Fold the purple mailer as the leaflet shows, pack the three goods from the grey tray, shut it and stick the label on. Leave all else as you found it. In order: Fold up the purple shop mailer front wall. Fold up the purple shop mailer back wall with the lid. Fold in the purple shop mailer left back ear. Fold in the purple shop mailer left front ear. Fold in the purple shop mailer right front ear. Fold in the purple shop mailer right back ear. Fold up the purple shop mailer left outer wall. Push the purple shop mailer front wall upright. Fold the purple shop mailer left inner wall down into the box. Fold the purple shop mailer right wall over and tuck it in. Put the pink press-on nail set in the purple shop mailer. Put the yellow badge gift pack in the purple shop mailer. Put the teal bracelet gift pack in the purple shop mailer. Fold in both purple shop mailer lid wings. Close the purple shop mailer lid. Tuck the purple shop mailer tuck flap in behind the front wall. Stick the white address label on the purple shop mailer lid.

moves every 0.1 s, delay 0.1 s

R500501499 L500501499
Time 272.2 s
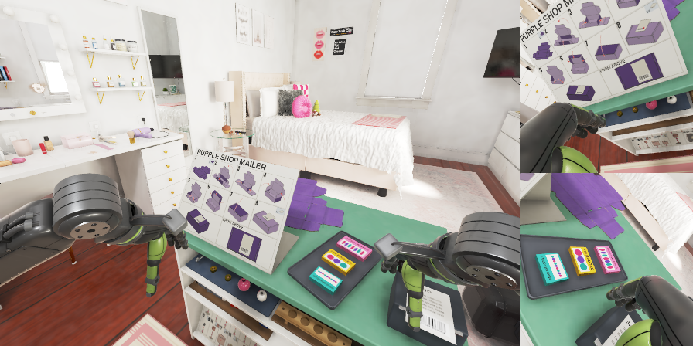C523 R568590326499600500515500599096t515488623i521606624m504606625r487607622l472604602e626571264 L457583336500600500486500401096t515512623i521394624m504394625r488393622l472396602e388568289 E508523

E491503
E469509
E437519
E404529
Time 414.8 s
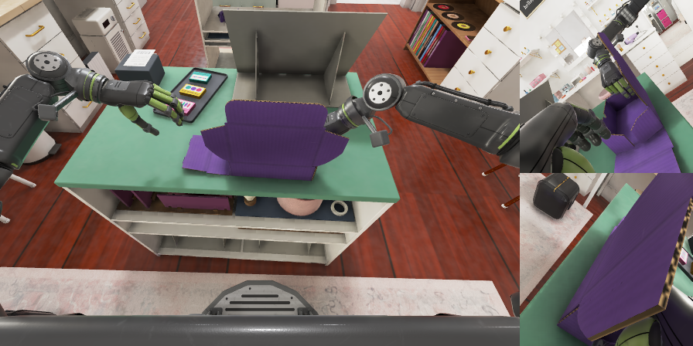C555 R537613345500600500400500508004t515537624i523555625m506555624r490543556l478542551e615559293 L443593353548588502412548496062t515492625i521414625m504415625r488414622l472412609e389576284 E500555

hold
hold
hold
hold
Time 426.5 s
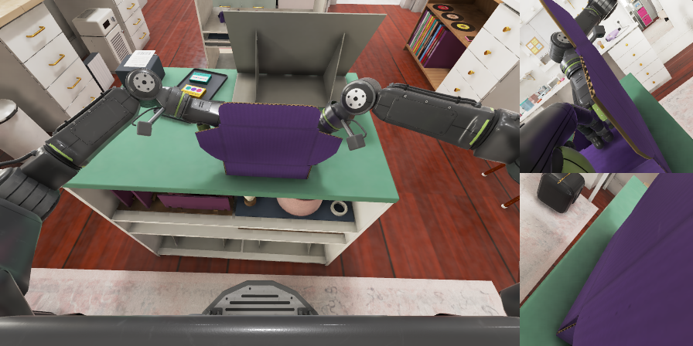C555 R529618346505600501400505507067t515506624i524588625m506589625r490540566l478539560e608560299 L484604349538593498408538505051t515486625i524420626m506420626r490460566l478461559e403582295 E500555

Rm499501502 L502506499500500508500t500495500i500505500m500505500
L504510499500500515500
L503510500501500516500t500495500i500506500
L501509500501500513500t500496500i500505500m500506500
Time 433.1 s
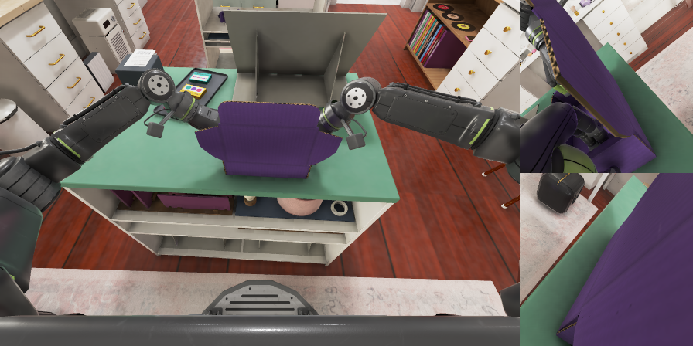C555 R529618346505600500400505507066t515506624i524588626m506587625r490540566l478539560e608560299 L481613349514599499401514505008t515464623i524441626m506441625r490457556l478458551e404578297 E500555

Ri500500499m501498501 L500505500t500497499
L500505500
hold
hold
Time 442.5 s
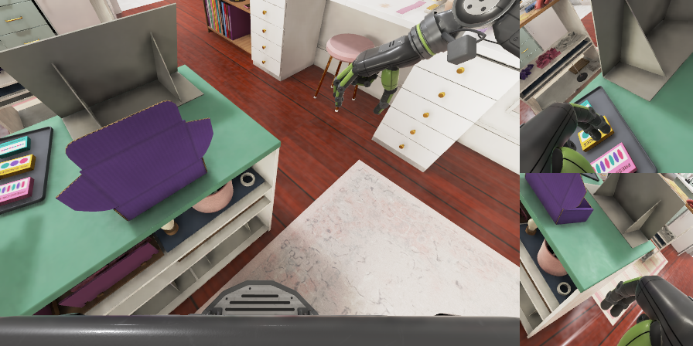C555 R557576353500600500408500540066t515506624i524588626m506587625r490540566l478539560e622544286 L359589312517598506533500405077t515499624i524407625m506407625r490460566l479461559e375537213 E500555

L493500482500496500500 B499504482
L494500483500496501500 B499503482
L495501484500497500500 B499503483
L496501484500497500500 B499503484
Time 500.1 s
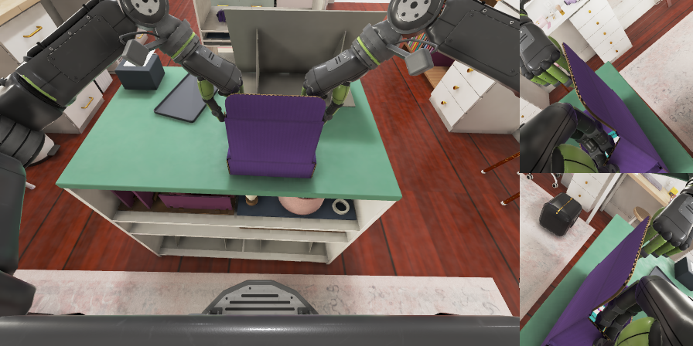C555 R533580343499600497400499497000t514538624i524551625m506551624r490543556l478542551e611544296 L484579346500600497401500513000t514461624i523445625m506449624r490457555l478458550e408557306 E500555

hold
R500500499 Li500505499m500503498
hold
hold
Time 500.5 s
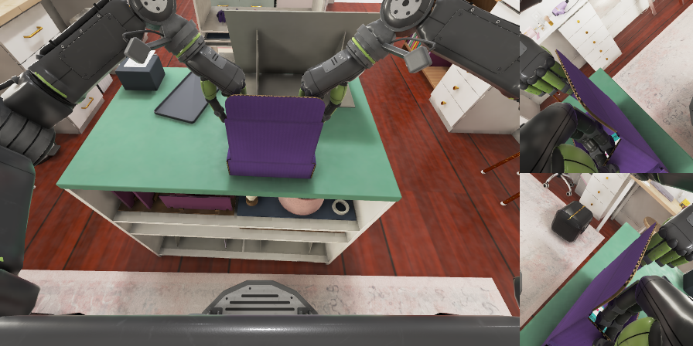C555 R532580343499600496400499491000t515538624i524551625m506551624r490543556l478542551e609545299 L485580346500600496402501519000t514461624i523445625m506449624r490457555l478458550e411558307 E500555

hold
R498501500499501500500t501507498i499497499m500498499 L503501499500499500500t500494498i499503499m500502499
R496501500499502500500t499500500i500499500m500499500 L506502499499499500500t500501500i499500500m500501500
R495502500499502500500t500498500i500502500m500502500 L507502499498499500500t500502500i500497500m500498500
R496502500499501500500t500497500i500505500m500505500 L508502499498498500500t500503500i500494500m500496500
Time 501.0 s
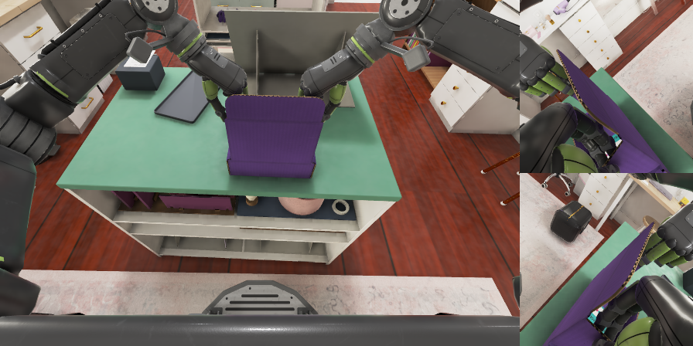C555 R532580344499600495400499493000t514536624i524551625m506551624r490543556l478542551e609545299 L486580346500600496402501518000t514462624i523446625m506448624r490457555l478458550e412558308 E500555

R496502500498501500500t501492500i501515501m500513501r500499502l500499501 L508502499t500508499i501489500m500487500r500501502l500501501
R495502499498501500500t501490499i500514500m500514501r500496504l501498505 L507502499499499500500t501510499i500490500m500487501r500502506l501502505
R494502499498501500500t501491499i500511500m500510501r500499505l501499504 L507502499498499500500t501509499m500490501r500501504l500501504
R493502499t501495499m500505501r500499503l501498504 L507502498m500495501r500503504l501502504
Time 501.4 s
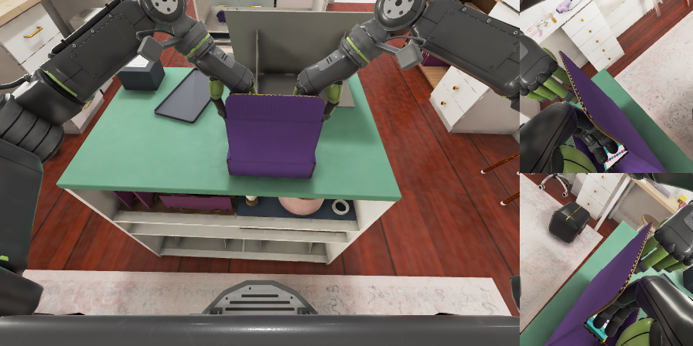C555 R530581344499600493400499494021t515526625i524563625m506562624r490542558l478540552e607545300 L489580346500600493401501516021t514473624i524436625m506438624r490458558l478459552e414558309 E500555

R492502499499500500500r500501504l501499504 L507502498499500500500r500501505l500501504
R492501499499500500500l500499504 L507502498499500500500t501498500l501501504
R493501499499500500500t501504499r500501503 L508501498499500500500t501495500l501500503
R495501500499500500500t501506500r500500502 L506501499499500500500t501494500r500500502
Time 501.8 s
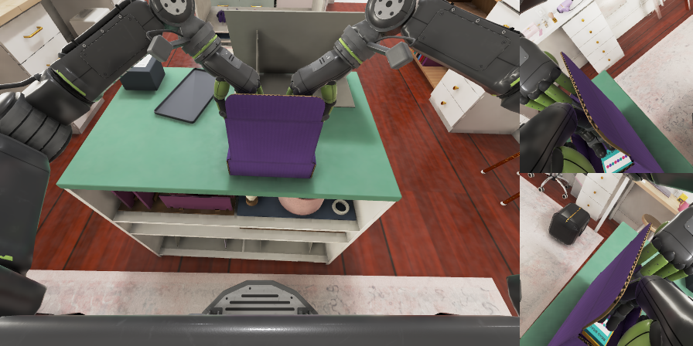C555 R527581344499600491400499495034t515518624i524567625m506567625r490541563l479539558e605546302 L492581345500600491401501516033t515481624i523433625m506433625r490460564l478461558e417558310 E500555

R505498501t500507500 L494499501499500500500t501492499r500500501l500500501
R515494502t500508500r500499501l501500501 L484495504t500492499
R516487502t500507499r500499501 L484487504t500493499
R511480501t500506499 L489480503t499494499
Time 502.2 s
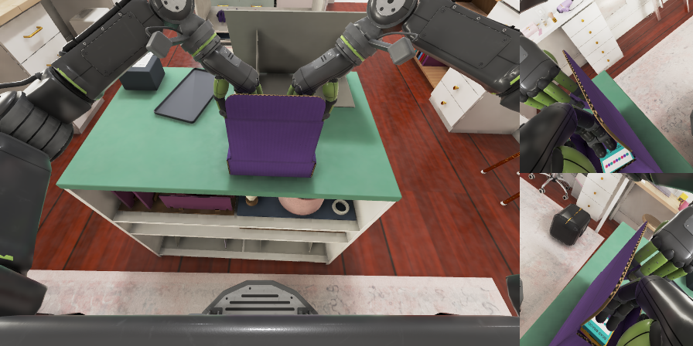C555 R529580344499599490400499495030t516522624i524567625m506567625r490541565l478539559e605545301 L491580346500599490401501516028t516476624i523433625m506433625r490460566l479461559e417558310 E500555

R508477501e499485499 L492476502t499495500
R510478501t499503500e498488500 L489478502e500483501
R522484500t499500501e507492493 L476485502t500502501
R532492498 L466492502
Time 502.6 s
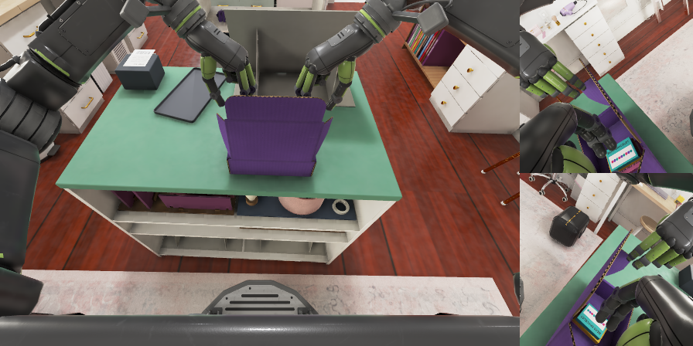C555 R534570345499599490400499494024t516528623i524567625m506567625r490540566l479539560e606541300 L486570347500599490401501516022t515470624i523433625m506433625r490460566l479461559e416552310 E500555

R524497498t500499501 L475497501t500503500
Rt500499500 Lt500502500
hold
hold
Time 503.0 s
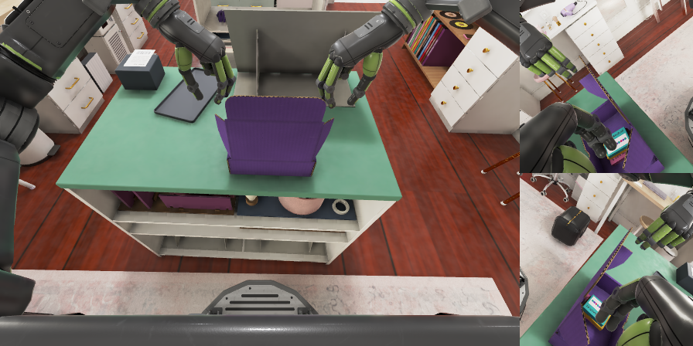C555 R543568345499599490400498495025t515527625i524567625m506567625r490540566l479539560e611540297 L477568348500599490401502516025t515473624i523433625m506433625r490460566l479461559e411551308 E500555

hold
hold
L500500498
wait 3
R501501497498507502500t500497500i500503500m500503500 L497501498498493498500t500503500i500497500m500497500
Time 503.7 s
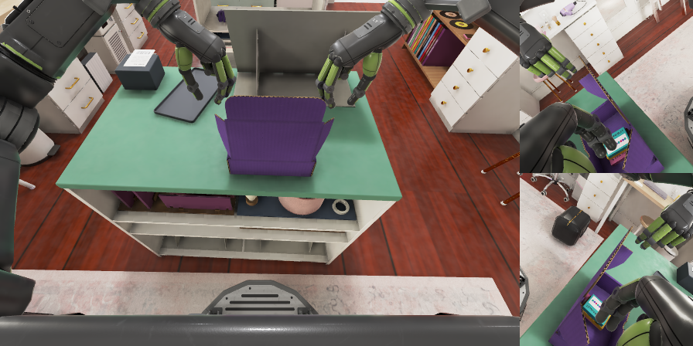C555 R543568345499599490400499494026t515526624i524567625m506567625r490540566l479539560e611540297 L477568348500599490401501516026t515473624i523433625m506433625r490460566l479461559e411551308 E500555

R503502496496514504500 L495501497496486496500
R505502496495517505500t500498500 L494502496495483496500
R505502496495517505500 L494502496494483496500
R505502496495517505500 L494502496494483495500
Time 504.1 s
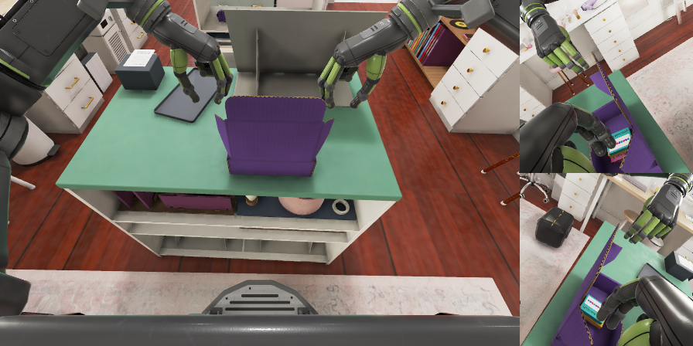C555 R544568344493599486401494511031t515524624i524570625m506570625r490540566l479539560e615542293 L475568347506599485400506499031t515476624i523430625m506430625r490460566l479461559e406553305 E500555

R505502496495517505500 L495502496495483495500
R505502495496516505500 L495502496495483496500
R505503495496516505500e513501483 L494502497495483496500
R504503496495517506500e512499483 L494502497495483495500
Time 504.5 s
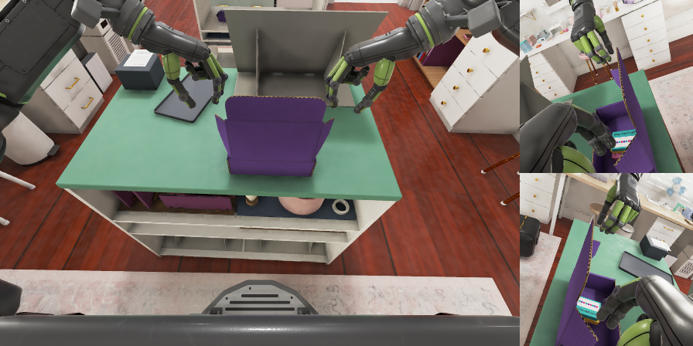C555 R546569343481596482408489536031t515524624i524570625m506570625r490540566l479539560e621544286 L474568346517596480404511473032t515476624i523430625m506430625r490460566l479461559e398556299 E500555

R504502496495517506500 L494503496495483495500
R505502495496516505500 L494503496495483495500
R505502495496516505500 L494502496495484496500
R505502496495517505500 L494502496495484496500e485496484
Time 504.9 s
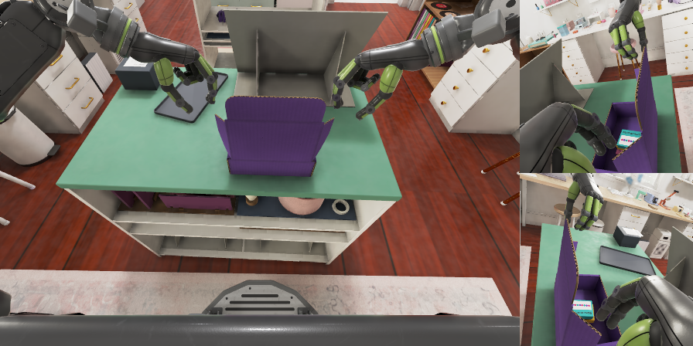C555 R548569341469593481421485559031t515524624i524570625m506570625r490540566l479539560e627545278 L472569345529593479416515448032t515476624i523430625m506430625r490460566l479461559e391558292 E500555

R505502496495517505500 L494503495495483495500
R504502495496516505500 L494502495495483495500
R504502495496516505500 L494502496495483496500
R505503495495517505500 L495503496494483496500
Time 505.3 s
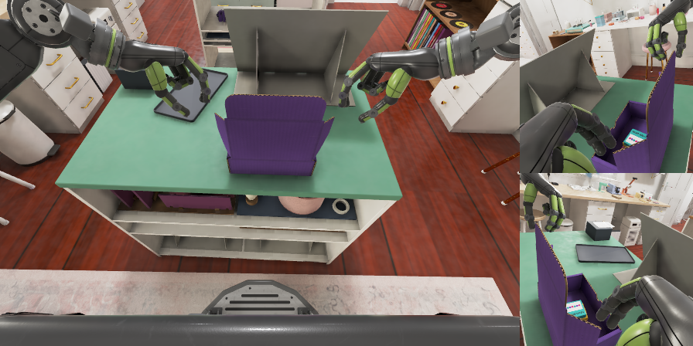C555 R549569340457589484439485578031t515524624i524570625m506570625r490540566l479539560e631546270 L470569343541589481433515428032t515476624i523430625m506430625r490460566l479461559e384557284 E500555

R505502495495517505500e506497483 L495503495494484495500
R505502495495516505500e505496484 L494502495495484495500
R504502495495516504500 L494502495495483496500
R504503495496516504500 L495503495495483496500
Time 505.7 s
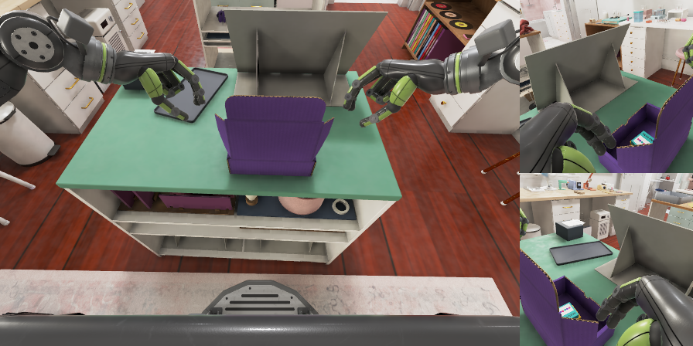C555 R551570339447584489462488592031t515524624i524570625m506570625r490540566l479539560e634546262 L468570342552584485454513412032t515476624i523430625m506430625r490460566l479461559e380556277 E500555

R504502495496517505500 L495502496495483496500
R504502495495517505500 L495502495495483496500
R504503495495516505500 L495503495495484495500
R501506496496514506500 L498506496495486494500
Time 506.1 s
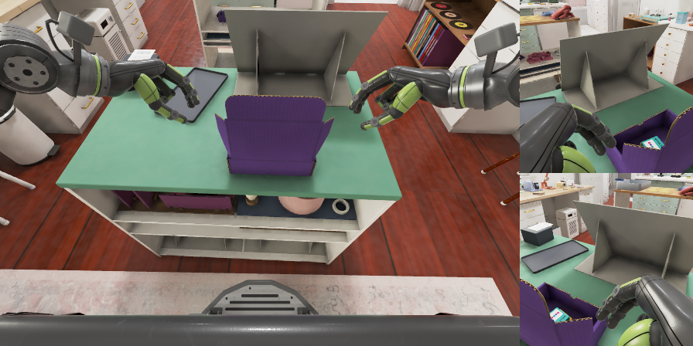C555 R553570337440580498487492599031t515524624i524570625m506570625r490540566l479539560e635546256 L466570340560580493479508403032t515476624i523430625m506430625r490460566l479461559e376555271 E500555

R497510497497511508500 L503510497495489493500
R491516499498506510500 L509515499497494491500
R486519501499502510500 L513519500499498489500
R483517501500500509500 L516518500499499490500
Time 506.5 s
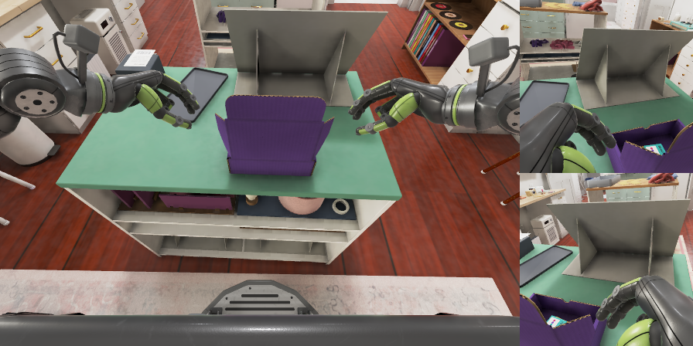C555 R551574336431572505504497600031t515524624i524570625m506570625r490540566l479539560e636548253 L467574340569573499495503400032t515476624i523430625m506430625r490460566l479461559e375556268 E500555

R483514501500500507500 L517514499499500493500
R483508501500500504500 L517509499500500496500
R482504501 L517504499
R482502501 L518502499
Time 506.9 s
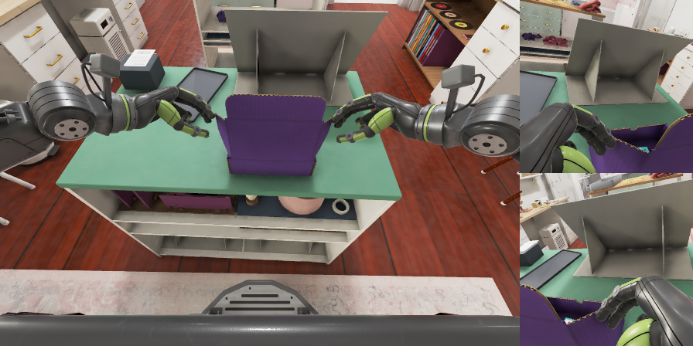C555 R544579337424565505504498600031t515524624i524570625m506570625r490540566l479539560e635549257 L475579340576564498496502400032t515476624i523430625m506430625r490460566l479461559e377561270 E500555

R482502501 L518501499
R482502500i500500501 L518502499i501500501
R481502500 L519501499e509501516
R481501500500500500500 L519501499
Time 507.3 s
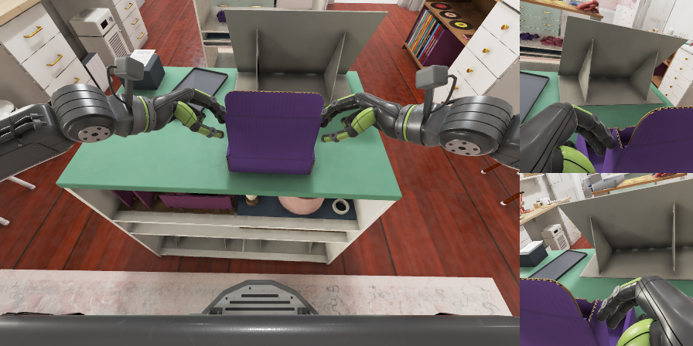C555 R536580338424564505504497600031t515524624i524569625m506570625r490540566l479539560e633550264 L482579340577564499496502400031t515476624i523431625m506430625r490460566l479461559e380563276 E500555

R482501501 L517501499
R489501500 L510502498
L504501499
hold
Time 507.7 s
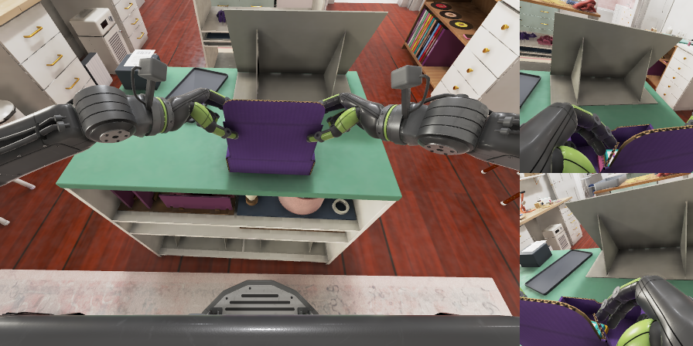C555 R530580338424564505504498600032t515523624i524570626m506570625r490540566l479539560e631551270 L489580339577564499496502400032t515477624i524430626m506430625r490460566l479461559e384565282 E500555

hold
Rt501501500
Ri500498500m500495500 Li500502499m500504500
R499501499 L500500498
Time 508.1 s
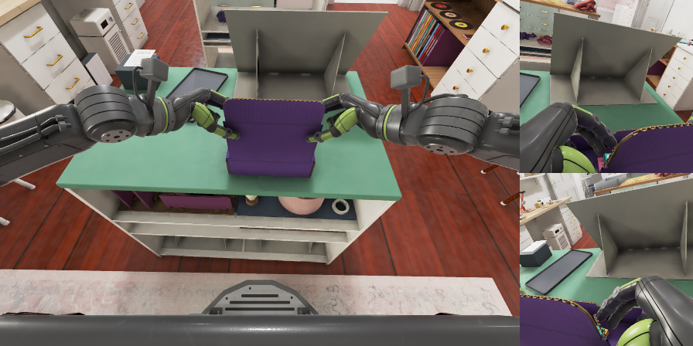C555 R530580338424564505504498600032t515523624i524570626m506570625r490540566l479539560e631551270 L489580340577564499496502400032t515477624i524430626m506430625r490460566l479461559e384565282 E500555

R498501498m500495500 L501501497m500504500
R497501497t500501500m500495500 L501501497i500500501m500504500
R498501497m500495500 L501501497i500499500m500504500
R498501497m500495500 L501501497m500504500
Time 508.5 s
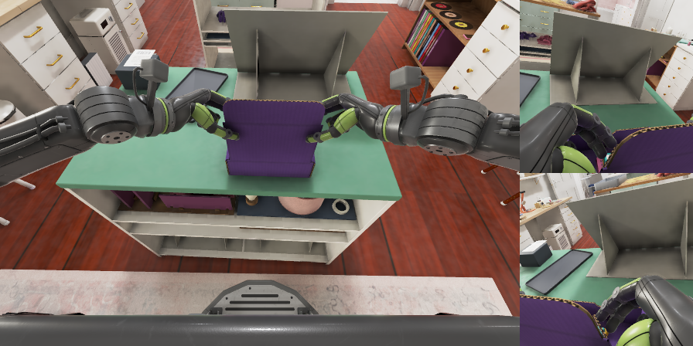C555 R529580338424564505504498600028t515523624i524569626m506564626r490540566l479539560e631551270 L489580339577564499496502400030t515477624i524431625m506435625r490460566l479461559e384565282 E500555

Rm500495500 L501501497m500504500
R498501497t500504499i500497499m500499499 L501501497m500502500
R498501497t501509498i500495499m500497498r500500499l500501498 L501501497t501495499i500502500
R499501497t501515497i499493498m500495497r500500497l500500497 L500501497t501492499i500504500m500502499r500499498l500499498
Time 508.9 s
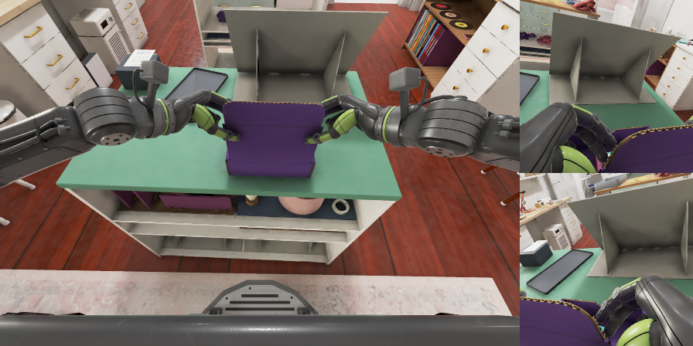C555 R529580337424564505504497600025t515523624i524568626m506560626r490540566l479539560e631551270 L490580338577564499496502400028t515477624i524430625m506439625r490460566l479461559e384565282 E500555

R499501497t502514497i499493498m500493497l501500497 L500501497r500500497l501500497
Rt501507499i499495499m500495499r500500497l501500497 Lt500492499i499504499m500504498r500500497l501500497
Rm500495499r500500497 Lt500492498i499506498m500505498r500500497l501499498
R500501499t501503499i500498500l500500498 Lr500500497l501500498
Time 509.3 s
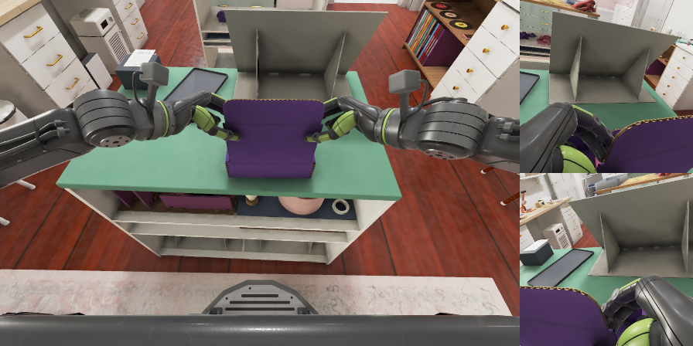C555 R529580336424564505504498600012t515532623i523562624m506557624r490540562l479539556e631551270 L490580337577564499496502400022t515472624i524432625m506439625r490460563l479461557e384565282 E500555

Rt501505499i500497500m500495498r500500497l500500498 Li500504500m500505499l500500498
Rt500506499l500500498 Li500502500r500500497l500500498
Rm499495498r500501497l500501498 Lt500495499l500500498
Rt500506499i500497499m499495498l500501498 Lt501494499i500502500m500504499r500499497l500499498
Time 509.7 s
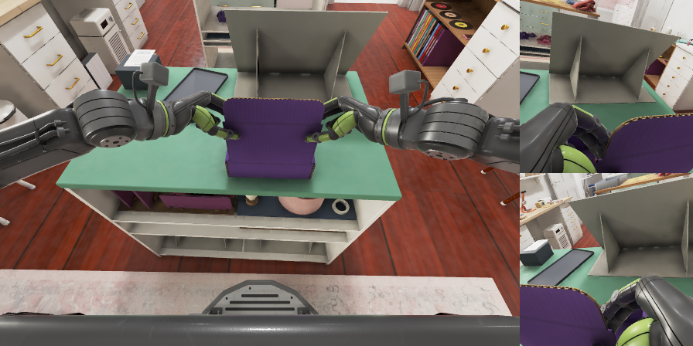C555 R529580336424564505504498600011t515532623i523561625m507556624r490540559l479539554e631551270 L490580337577564499496502400015t515469623i523436625m506442624r490460560l479460554e384565282 E500555

Rm499495498 Ll500499498
Rt500506498r499501499l500501499 Li500502500m500505498
Rl500501499 Lt500494499i500503499m499505498r500499499l500499499
Ri500498500r500501499 Lm499505498l500499499
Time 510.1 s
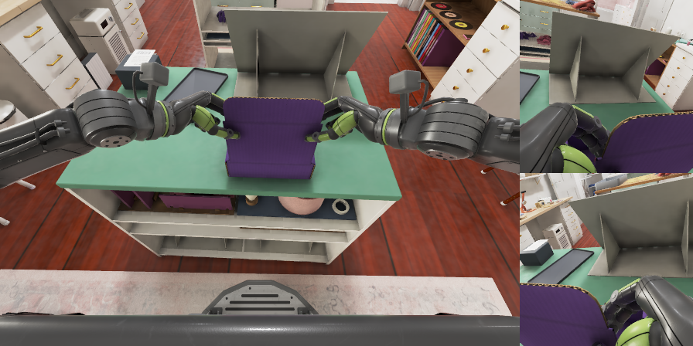C555 R529580336424564505504498600009t515533623i523559624m506554624r490541557l479540552e631551270 L490580337577564499496502400013t515468623i523437625m507443625r490459557l478459552e384565282 E500555

R500501500r500501499l500501499 Lt500494499r500499499
Rt500505499m500495499 Lt501494499r499499499
Lm500505498
Rt500506499 Lt501494498i500502500r500499499
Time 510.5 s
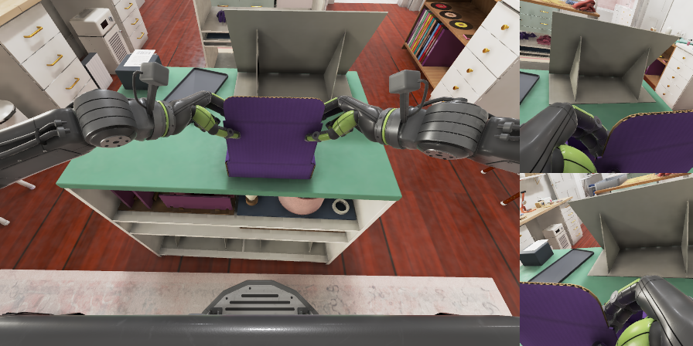C555 R529580336424564505504497600008t515533623i523559625m506554624r490542556l478542551e631551270 L490580337577564498496502400011t515467623i523439624m506444624r490458556l478458551e384565282 E500555

Rt500507499i500498500m500495498r500501500
Lt500494498
R500501499i500497499
Rt499507498m500494497 Lm500505498
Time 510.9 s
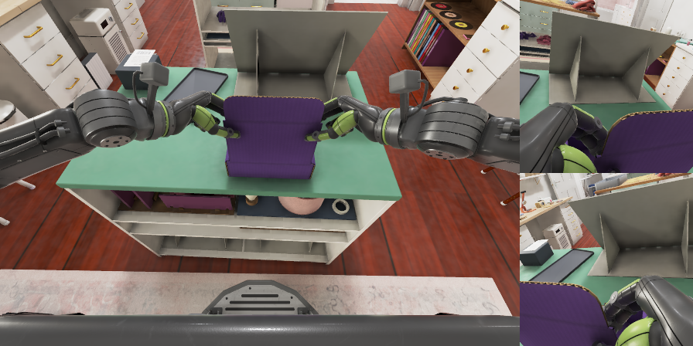C555 R529580336424564505504497600006t515534624i524558625m506553625r490543556l478542551e631551270 L490580337577564498496502400009t515466623i524440624m506445624r490457556l478458551e384565282 E500555

hold
hold
Lt501495499i499502500
Lt501498500i500500501m500503499r499500501
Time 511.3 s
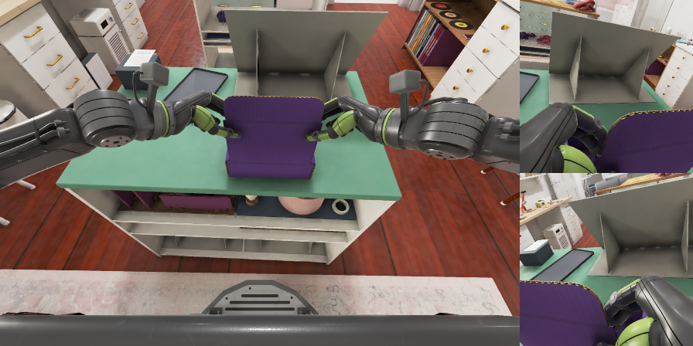C555 R529580336424564505504497600004t515535624i524556624m507553625r490543556l478542551e631551270 L490580337577564498496502400009t515466623i523440624m506445624r490457556l478458551e384565282 E500555

Ll501500501
Lt501496500i500501500m499504499r500500501
Lt500496499
Ri499498500m499494498 Lt500494498i500502499
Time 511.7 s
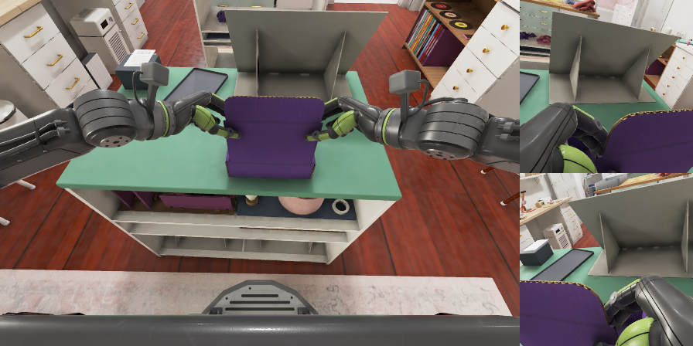C555 R529580336424564505504498600004t514535623i524556624m507552625r490543556l478542551e631551270 L490580337577564498496502400010t515467624i523440625m506445625r490457557l478458552e384565282 E500555

R500501502497500500500t500503500i500500501m499496499e499493503 L500501501497500500500t500493498m500505498e500498502
R500503507491500500500t500504499i500499500m499495498l501500501 L499503506491500501500r500500499l500500499e504493508
R500504511485500500500t500503499i500501500m500497498r500499501 L499504511485500501500t501493498i499503499m500506497
R499505513483500501500t500505499i500499500m500495498l501499501 L498504513482500501500t500497499i500501500m500504498
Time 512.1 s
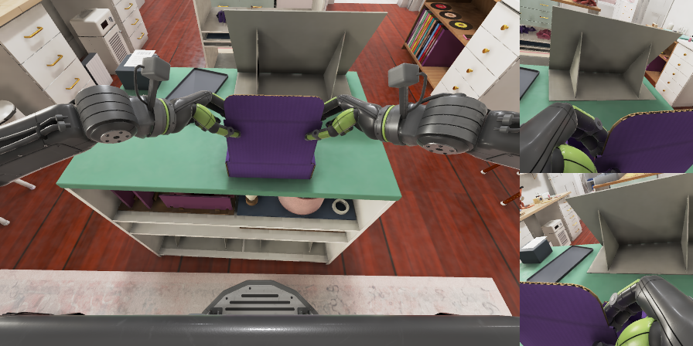C555 R529580337423564501504503600004t514535624i523556625m506552625r490543556l478542551e630549272 L490580338576564495496496400007t515465623i523441624m506446625r490457557l479458552e385564283 E500555

R499505513483500501500l500499501 L498505513482500501500l500500501
R499506513482500500500t500506499 L499505513483500501500r500500501
R499507513482500500500t500508498i500498500m499495498 L499506513483500501500
R499509513483500500500t500510497i499498499m499495497l500501500 L499508513483500501500l501501501
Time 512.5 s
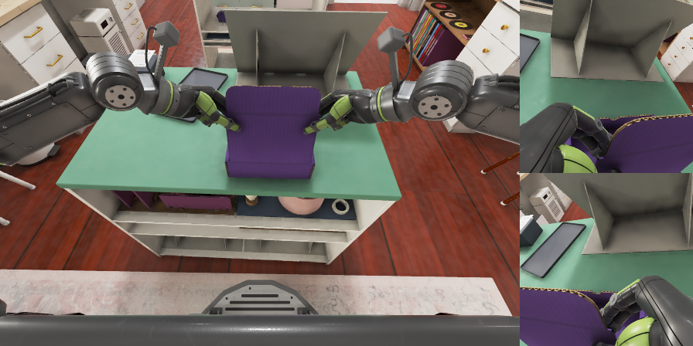C555 R529582342423561484504530595004t515534624i523555625m507551625r490542557l478541552e626546279 L489581343576561478496470405007t516466624i523442624m506446625r490457556l478458552e389562290 E500555

R500510513483500500500t500511497i499498499m499494497r500501499l500501499 L500509514483500501500t499495499
R500511514482501500500t501512496i499498499 L500510514483500501500
R500513514482501500500t501513496i500497499m499493497e484499520 L500511513483500501500t499496499
R500513512483500500500 L500512512483500501500t499495499
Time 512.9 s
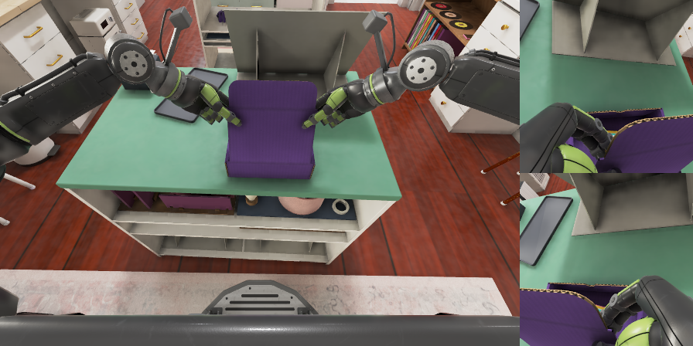C555 R529584348422554469503554584002t515535624i523553624m506551625r490543557l478542551e620547287 L489584349575554462496446416007t516466624i523442624m506446625r490458557l479459552e396562296 E500555

R501514511483500500500 L500512511483500501500t499496499l500499499
R501515510483500500500 L501513510483500502500t499495499
R501515510483500500500 L501514509483500502500t499493498i500501499m499505498
R501516509482500500500 L500514509483500501500t499492497i499502499r499499499
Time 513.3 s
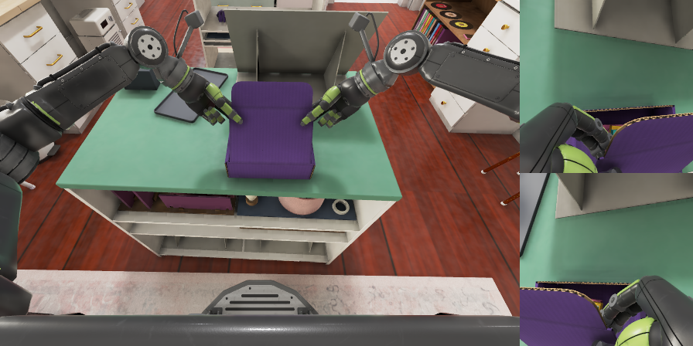C555 R529589353422543456502573568002t515535624i523553624m506551625r490543556l478542551e613548295 L490589354575543449497426433007t516466624i523442624m506446625r490458557l478458552e405563303 E500555

R500513507485501500500 L500512507486500501500t499493498
R500508503492500500500t500511496i499499499 L500507503493500500500t499495498i500500501m500504498
Rt500508498i499500500m500494497 L500502500498500500500t499498500i500498501m500503499
Lr500501501
